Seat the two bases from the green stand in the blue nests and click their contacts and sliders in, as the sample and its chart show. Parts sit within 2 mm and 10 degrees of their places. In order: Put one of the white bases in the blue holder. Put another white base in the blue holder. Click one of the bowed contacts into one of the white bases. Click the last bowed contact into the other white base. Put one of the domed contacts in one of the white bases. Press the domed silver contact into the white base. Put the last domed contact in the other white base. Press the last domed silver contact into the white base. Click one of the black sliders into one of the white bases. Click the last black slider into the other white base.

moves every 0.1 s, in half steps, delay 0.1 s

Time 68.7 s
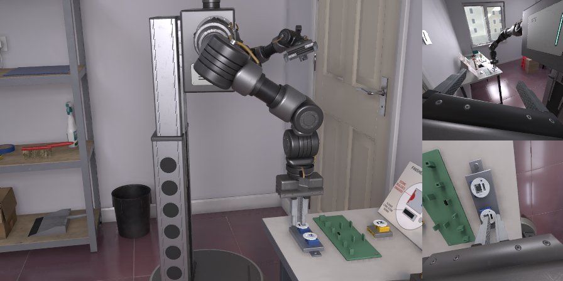C517 R552641522500600500401500485017e504534515 L589554717481507402409536520110e547572815

hold
hold
R500494500
R500488500
R507482496
R520484491
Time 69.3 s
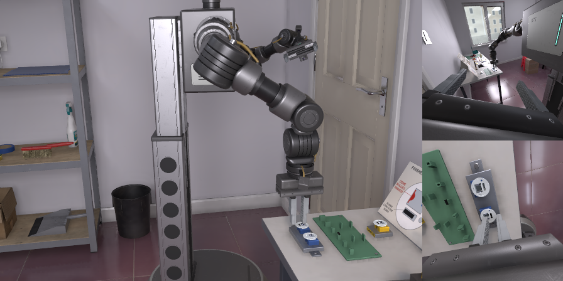C517 R552640522500600500401500485017e503534515 L589554717481507402409536520110e547572815

R541488484
R562496476
R576500471
R581502468
R571506472
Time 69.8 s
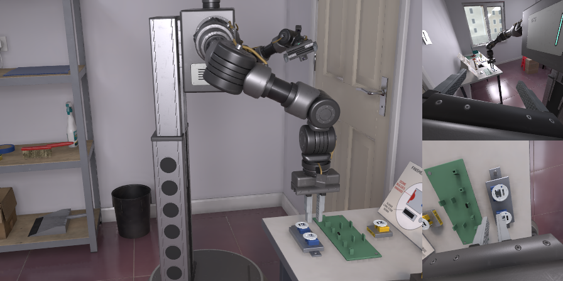C517 R563638517500600500401500486017e510539516 L589554717481507402409536520110e547572815

R554512479
R533518486
R517520493
R503518498
R498514501
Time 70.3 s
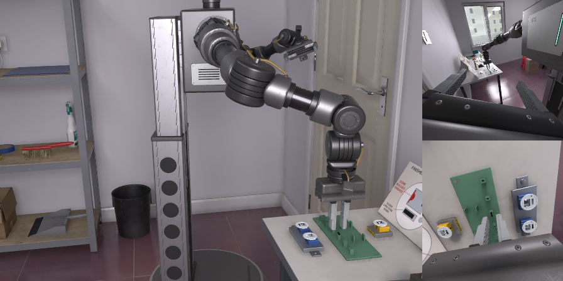C517 R575641513500600500401500485017e521547519 L589554717481507402409536520110e547572815

R498508501
R500504500
hold
hold
hold
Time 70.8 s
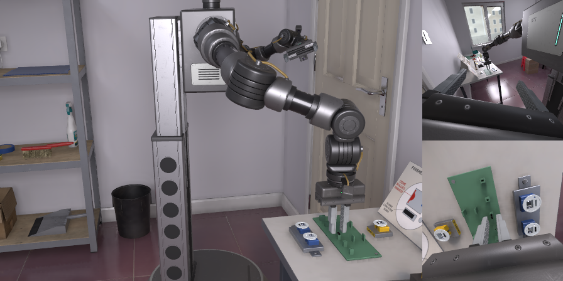C517 R575643513500600500401500485017e521548519 L589554717481507402409536520110e547572815

R500498500500500500483
hold
hold
hold
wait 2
R500500500
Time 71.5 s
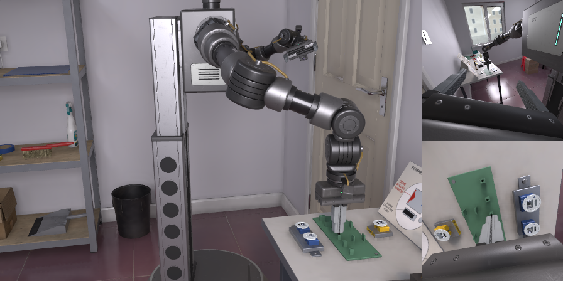C517 R575643513500600500401500485001e521548519 L589554717481507402409536520110e547572815

hold
hold
R500496500
R500490500
R500482500
R496476500
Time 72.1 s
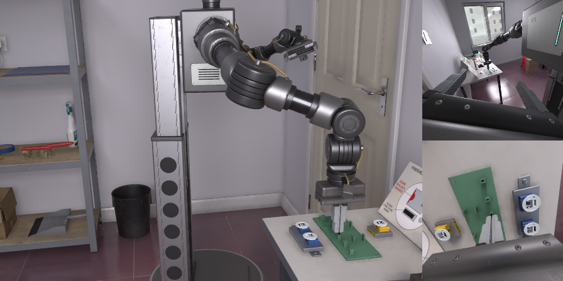C517 R575642513500600500401500485001e521548519 L589554717481507402409536520110e547572815

R478472494
R456472488
R426480479
R409492477
R414504477
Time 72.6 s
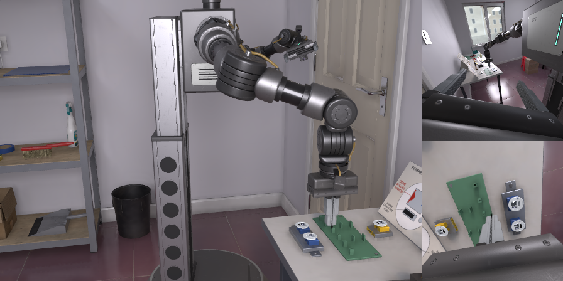C517 R565636510500600500401500485001e509539516 L589554717481507402409536520110e547572815

R436508483
R465510490
R486510496
R497508499
R500506500
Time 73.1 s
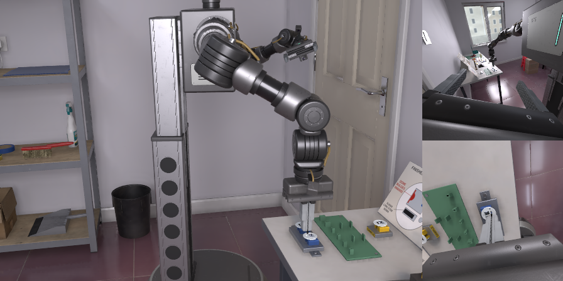C517 R554638507500600500401500485001e504534515 L589554717481507402409536520110e547572815

hold
R501504502
hold
hold
R500502500
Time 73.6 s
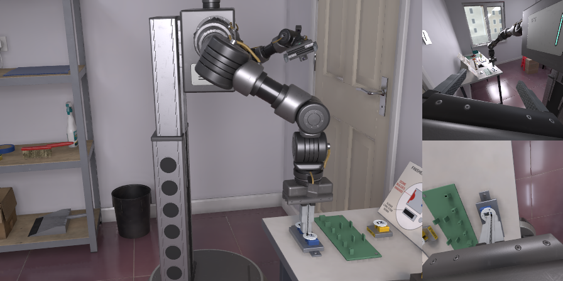C517 R554639507500600500401500485001e504535515 L589554717481507402409536520110e547572815

hold
R500500500
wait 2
R500502500
hold
R500504500
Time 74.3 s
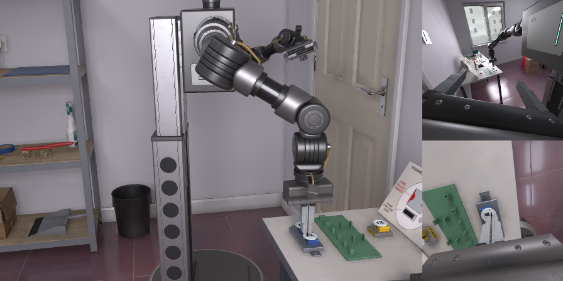C517 R554639507500600500401500485001e504535515 L589554717481507402409536520110e547572815

R500504500
hold
R499502498
R499502498
R500504500
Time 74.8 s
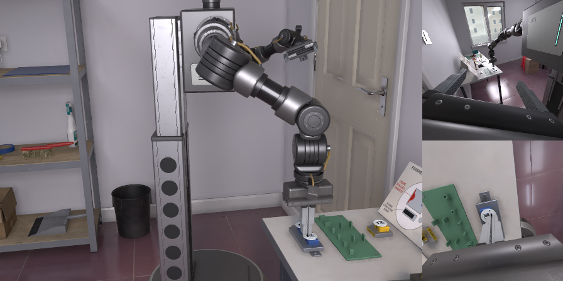C517 R554640507500600500401500485001e505535515 L589554717481507402409536520110e547572815

hold
hold
hold
R498500501
R498502501
R500506500
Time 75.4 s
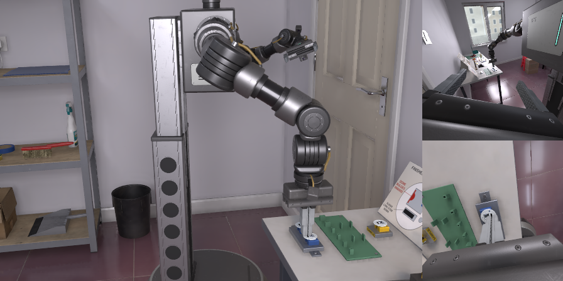C517 R554641507500600500401500485001e505536515 L589554717481507402409536520110e547572815

R500510500
R500512500
R500514500
R500510500
R498504501
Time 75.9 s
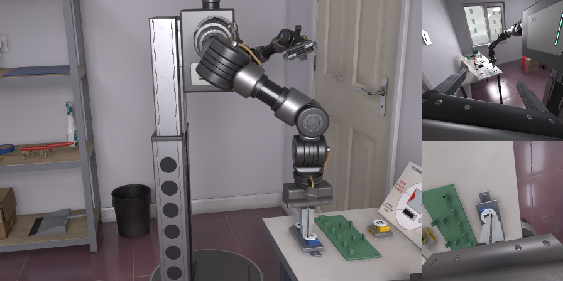C517 R554641507501600500401500486001e505536515 L588554718481507402409536520110e547572815

R498502501
R498500501
hold
hold
hold
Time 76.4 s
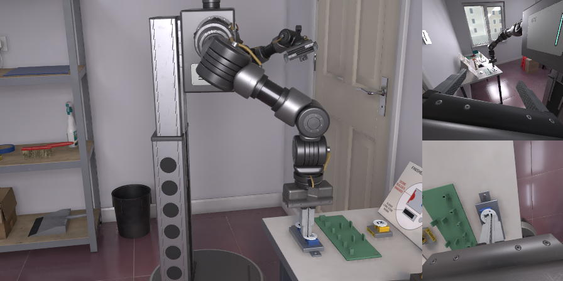C517 R554641507500600500401500485001e505536515 L589554717481507402409536520110e547572815

R500500500500500500539
hold
hold
hold
hold
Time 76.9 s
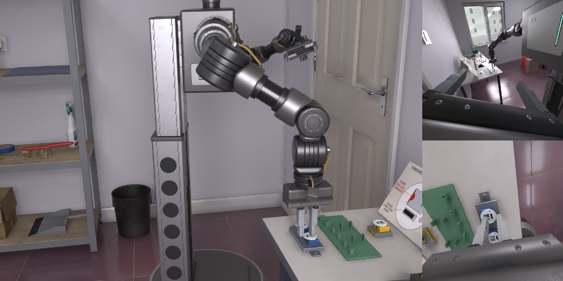C517 R554641507500600500401500485025e505536515 L589554717481507402409536520110e547572815

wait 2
R500498500
R500496500
R500490500
R500482500
R497466504498500497500
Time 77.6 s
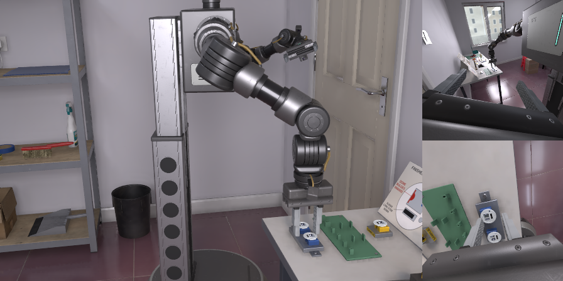C517 R554640507500600500401500485040e505536515 L589554717481507402409536520110e547572815

R497452506496500493500
R495444512490500487500
R494444517487500482500e448444502
R491450521486500478500
R492456523486500476500
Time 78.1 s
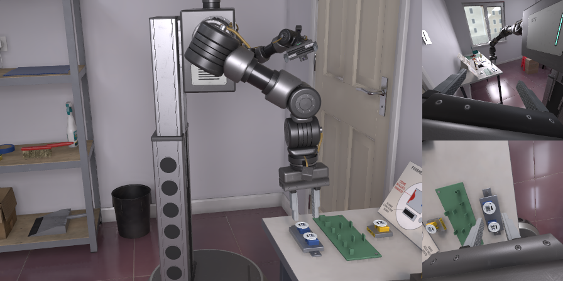C517 R553629509508600494401507485040e497526515 L589554717481507402409536520110e547572815

R489464522486500476500
R491470521487500477500
R493478516490500483500
R497486511493500488500
hold
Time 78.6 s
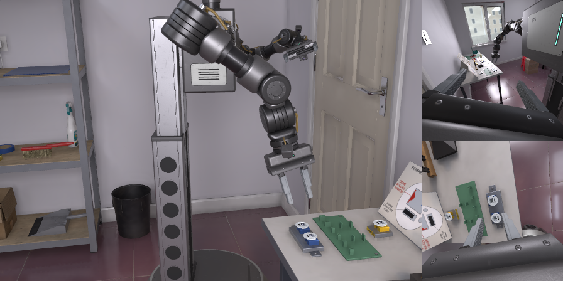C517 R551620514527595483405525483040e485513518 L588554717481507402409536520110e547572815

hold
R500500500
hold
hold
hold
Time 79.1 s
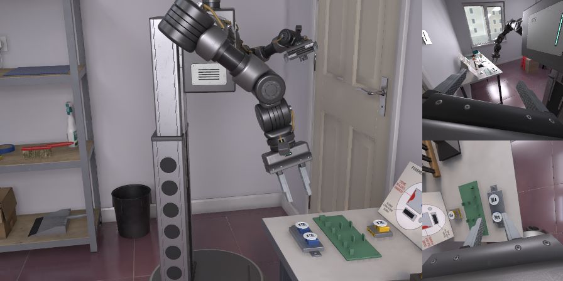C517 R551620515529594482405526483040e484513518 L589554717481507402409536520110e547572815

hold
hold
hold
hold
hold
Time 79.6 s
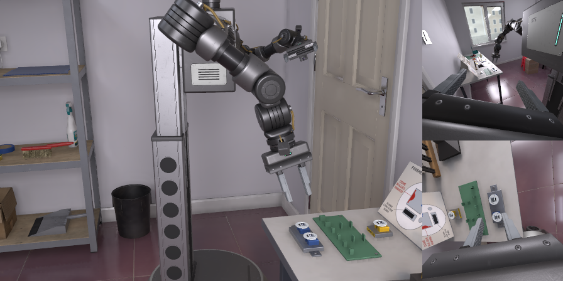C517 R551620515529594482405526483040e484513518 L589554717481507402409536520110e547572815

done
